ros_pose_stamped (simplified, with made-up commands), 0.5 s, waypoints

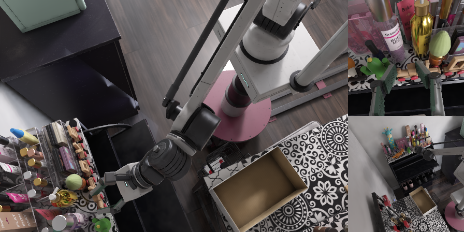R 769 332 1262, 82 1 -57, 2 -100 0, 38. Camera 606 435 2118, -12 -27 -96, -92 40 0
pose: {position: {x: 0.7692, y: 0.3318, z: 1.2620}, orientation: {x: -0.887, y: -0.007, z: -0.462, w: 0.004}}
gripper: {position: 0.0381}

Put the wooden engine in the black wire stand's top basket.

pose: {position: {x: 0.6324, y: 0.3315, z: 1.2727}, orientation: {x: -0.848, y: -0.278, z: -0.429, w: 0.140}}
gripper: {position: 0.0362}
